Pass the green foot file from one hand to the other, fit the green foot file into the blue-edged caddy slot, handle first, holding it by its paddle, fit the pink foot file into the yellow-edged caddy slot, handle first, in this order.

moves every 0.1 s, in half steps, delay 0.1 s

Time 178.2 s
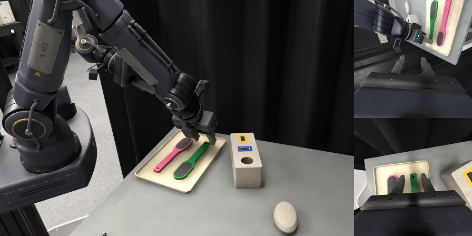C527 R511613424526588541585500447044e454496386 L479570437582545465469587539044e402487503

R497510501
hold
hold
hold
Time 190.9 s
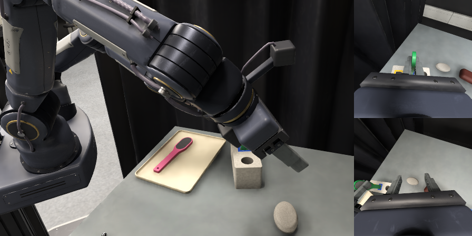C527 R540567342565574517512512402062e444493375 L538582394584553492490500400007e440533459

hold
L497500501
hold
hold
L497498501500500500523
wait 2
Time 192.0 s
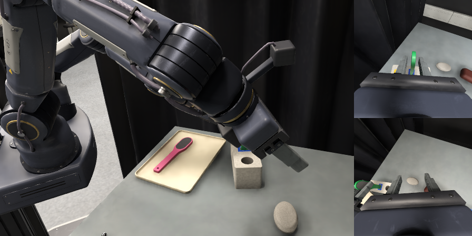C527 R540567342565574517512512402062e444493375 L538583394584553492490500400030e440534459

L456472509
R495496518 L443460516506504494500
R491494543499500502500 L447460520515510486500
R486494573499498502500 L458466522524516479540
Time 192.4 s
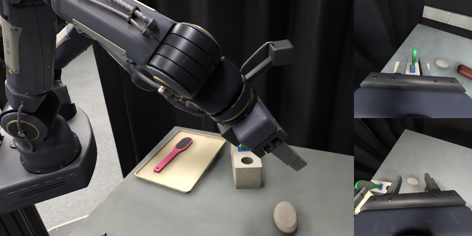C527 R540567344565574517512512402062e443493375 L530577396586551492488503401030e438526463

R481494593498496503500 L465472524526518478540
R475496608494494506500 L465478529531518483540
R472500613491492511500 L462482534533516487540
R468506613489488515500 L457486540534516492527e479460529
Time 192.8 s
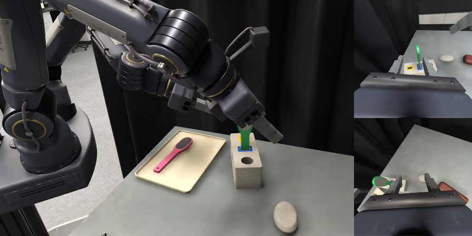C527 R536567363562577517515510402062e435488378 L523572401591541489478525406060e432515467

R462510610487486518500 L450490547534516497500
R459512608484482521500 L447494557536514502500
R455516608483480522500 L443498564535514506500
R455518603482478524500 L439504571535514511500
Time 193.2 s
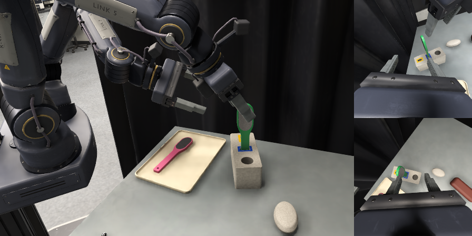C527 R529569385549586515525503403062e429485382 L513571411590542489468547418080e426506474

R454520600481478526500 L436508576533514514500
R454520593481478526500 L432510579530514520500
R452522588481478529500 L430512582531514522500
R454522577481478526500 L428512586527514522500
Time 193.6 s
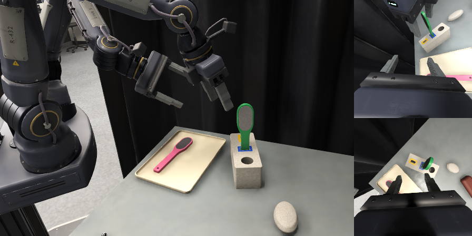C527 R520574405531595509539495408062e431484390 L500572427584554491455560434080e418496484

R455524571481478526500 L426512589522512522500
R456524565481478526500 L427510592517508519500
R457526559480478528500 L430508587513506514500
R460526551481478526500 L440506576508504509500
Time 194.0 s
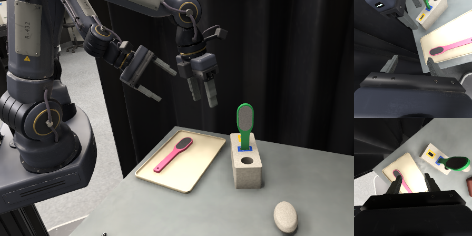C527 R511579419512599498554492416062e435485401 L485575445575565494442562448080e407489498

R462526543481478526500 L458502557
R464526535482478527500 L474502538501500503500
R466528527482478527500 L484500521
R467528521481478526500 L491500511
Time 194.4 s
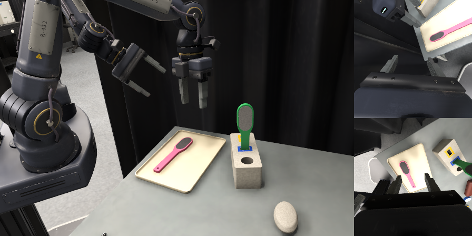C527 R504585427495599485568493427062e440489413 L477576456573568494439561450080e398486506

R470528513481478526500 L495498504
R472534509481478526500
R475542507483480522500
R479546504487484518500
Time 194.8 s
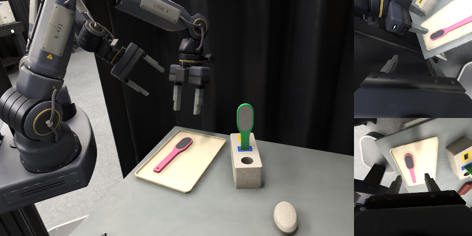C527 R498591430481594470580497440062e446494423 L477576457573568494439561450080e396486507

R487544502491490511500
R496532500495496504500
R497520501499498502500
R497508501
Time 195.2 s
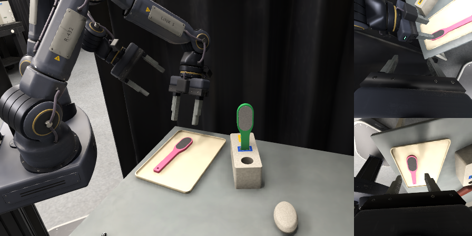C527 R496600430477590463584499445062e451500429 L477576457573568494439561450080e396486507

R497502501500500500500
R497502501
hold
hold
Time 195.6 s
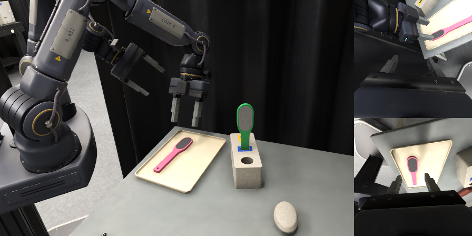C527 R496601431476590463584500445062e452500430 L477576457573568494439561450080e396486507

R498498499
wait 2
R491518488
R485540478
R485556478
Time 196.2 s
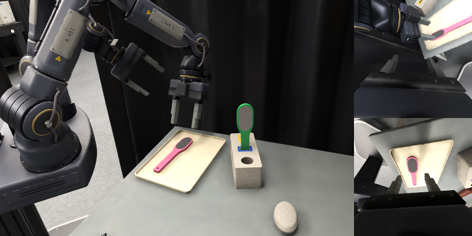C527 R495603429476590463584500445062e452500430 L477576457573568494439561450080e396486507

R490556485
R494546494
R497530498
R498518499
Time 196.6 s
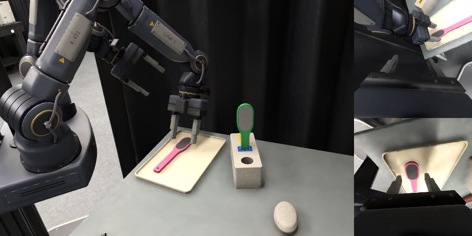C527 R494613427476590463584500445062e455504432 L477576457573568494439561450080e396486507

R498510499
hold
hold
hold
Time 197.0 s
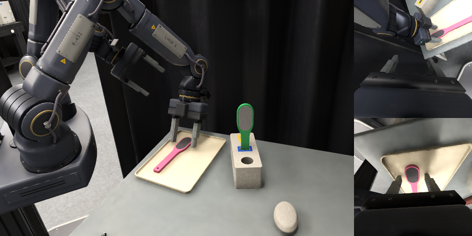C527 R494616426476590463584500445062e456505433 L477576457573568494439561450080e396486507

R498500499500500500460
R498500499500500500460
R497498501500500500460
R499498502
R500498500500500500460
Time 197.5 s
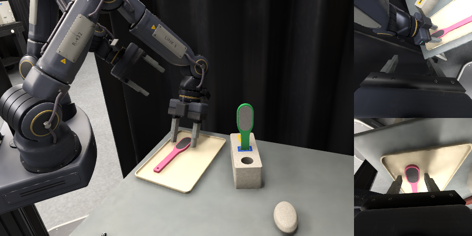C527 R494616427476590463584500445052e456505433 L477576457573568494439561450080e396486507

R498500499500500500460
R498498499500500500490
R497498501500500500490
R498498499500500500490
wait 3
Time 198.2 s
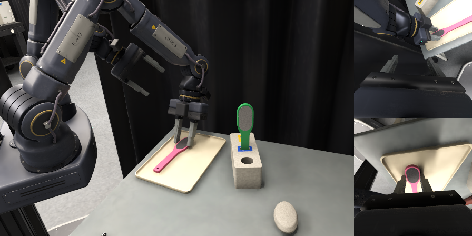C527 R494616426476590463584500445037e456505433 L477576457573568494439561450080e396486507

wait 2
R500472500
R504442500501500498500
R514416499506506490500
R522410494509512480500
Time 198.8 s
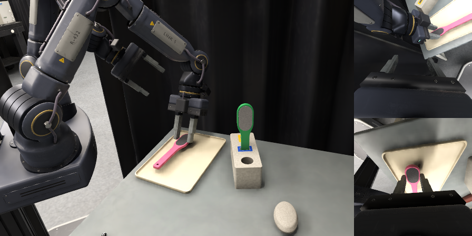C527 R494610426477590464584500445037e454503431 L477576457573568494439561450080e396486507

R527416490513516473500
R528426488515518469500
R530432485514520467500
R527438485514520467500
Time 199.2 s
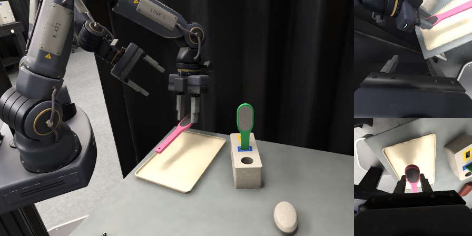C527 R500594425489596474577491436037e444492421 L477576457573568494439561450080e396486507

R525442484514518467500
R525442484514518467500
R525446484514518467500e452478463
R525448484516518468500e450482478
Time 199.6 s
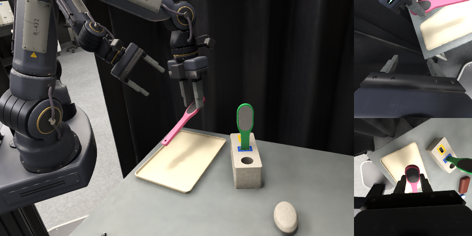C527 R505581422510598484564482425037e434486410 L477576456573568494439561450080e396486507

R526450483517518466500e449484489
R523456483514518467500e452488495
R523460483514520467500e454490504
R523462483514520467500e456494512
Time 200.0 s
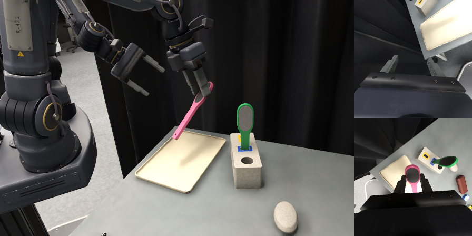C527 R511572418531595493549478416037e424482407 L477576456573568494439561450080e396486507

R523464483514518467500e459496520
R522468482514518467500e462498527
R522472482514520467500e466500531
R520476481517520466500e472502532
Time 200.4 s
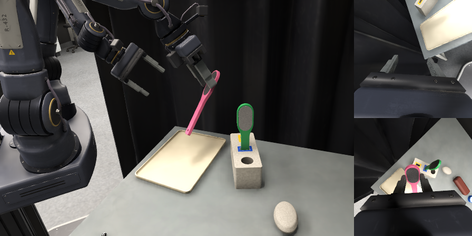C527 R516565415551586497532478408037e415481410 L477576456573568494439561450080e396486507

R518480485516518468500e479504532
R519482483514518467500e484504528
R516488484514518467500e492502518
R516492484515520465500
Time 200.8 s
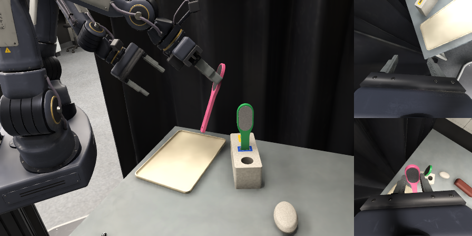C527 R520561411569572498514484402037e411482416 L477576457573568494439561450080e396486507

R515498486514520467500
R519504488516518468500e525496464
R529512489515516469500e551498446
R539516488512516475500e570502441
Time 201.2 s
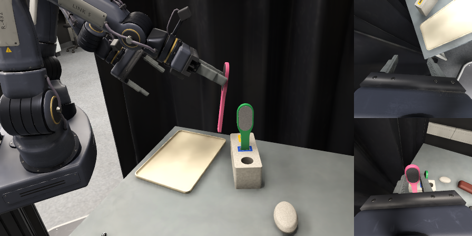C527 R524560409584554495498493400037e413481414 L477576457573568494439561450080e396486507

R541516493507510483500e566506457
R532512497e550508473
R518506501e530506485
R511502501e518504489
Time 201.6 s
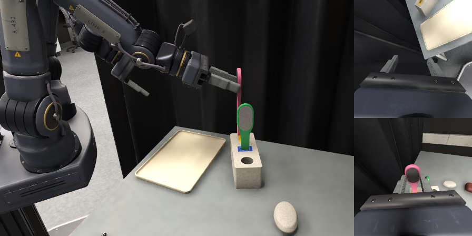C527 R532564407589544491490500400037e425482405 L477576456573568494439561450080e396486507

Re510502490
R500500500
hold
hold
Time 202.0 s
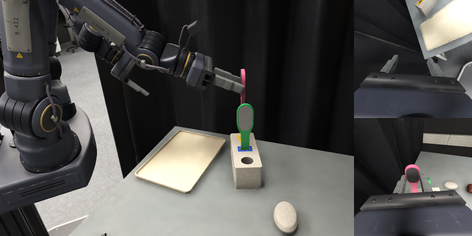C527 R534565407589544491490500400037e427483403 L477576456573568494439561450080e396485507

hold
R497502501
R497506501
R498508499e509504496
R498510499e512504491
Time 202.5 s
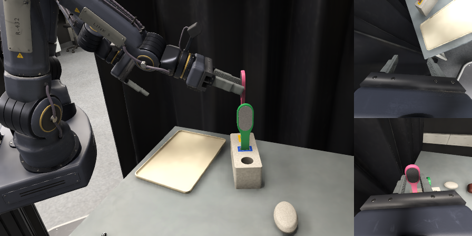C527 R534566407589544491490500400037e428483403 L477576456573568494439561450080e397485507

R497512501e512504491
R497512501e513504494
R497516501e517506498
R497522501e521508503
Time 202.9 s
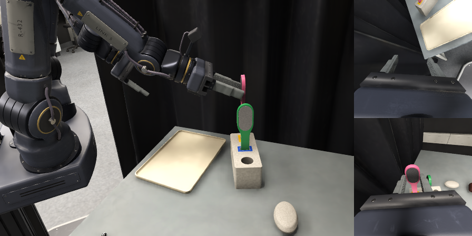C527 R534569407589544491490500400037e430484402 L477576456573568494439561450080e396486507

R497528501e527510502
R497532501e533512496
R498532499e534512492
R498530499e533514491
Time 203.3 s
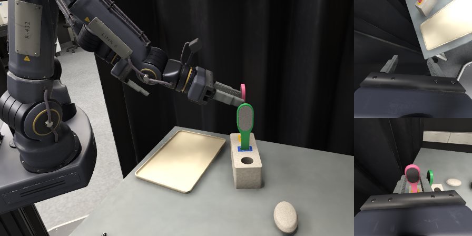C527 R534575407589544491490500400037e436485401 L477576456573568494439561450080e396486507

R497526501e527512493
R497522501e524510495
R497514501e516508496
R497508501e512506495
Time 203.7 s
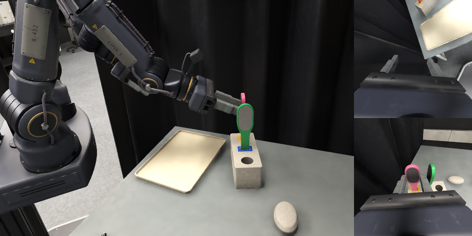C527 R534580407589544491490500400037e441488400 L477576456573568494439561450080e396485507

R497502501e506504497
Re503502499
hold
hold
R497498501500500500511
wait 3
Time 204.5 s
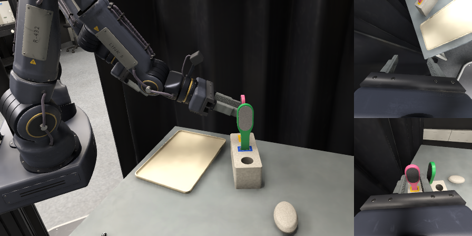C527 R534581407589544491491500400037e443488399 L477576456573568494439561450080e396486507

hold
hold
R493494500
R470478504
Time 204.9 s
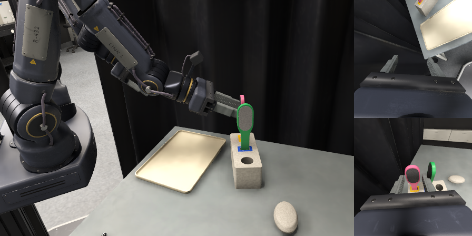C527 R534581407589544491491500400048e443488399 L477576456573568494439561450080e396486507

R441460506498500499540
R420446507501502498540
R410440508500502500528
R420448507500500500500
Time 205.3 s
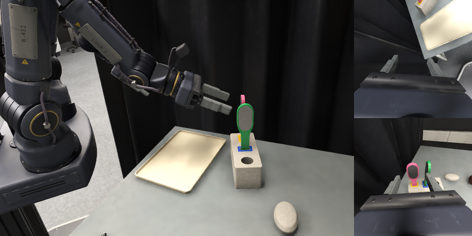C527 R524575408590544491490500400076e432484392 L477576456573568494439561450080e396486507

R440462505
R467480502
R487492502
hold
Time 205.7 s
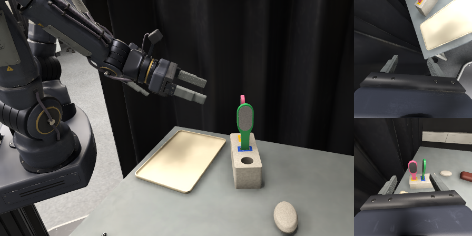C527 R512567409590544491490500400090e419484378 L477576456573568494439561450080e396486507

hold
hold
hold
hold
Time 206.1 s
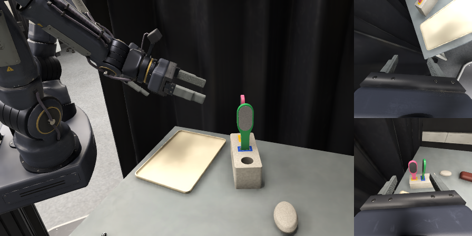C527 R512567409589544491490500400090e419484378 L477576456573568494439561450080e397486507

hold
hold
hold
hold
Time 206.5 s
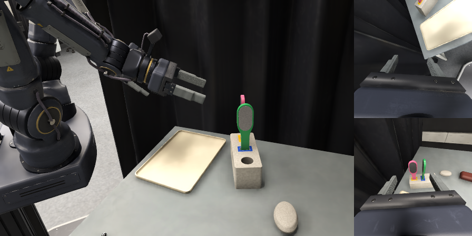C527 R512567409589544491490500400090e419484378 L477576456573568494439561450080e396486507

hold
hold
hold
hold
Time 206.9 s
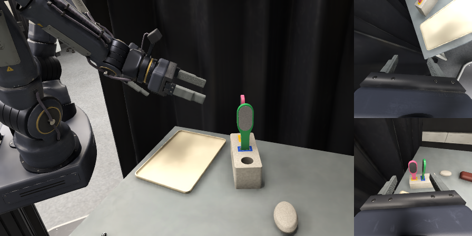C527 R512567409589544491490500400090e419484378 L477576456573568494439561450080e396486507

done
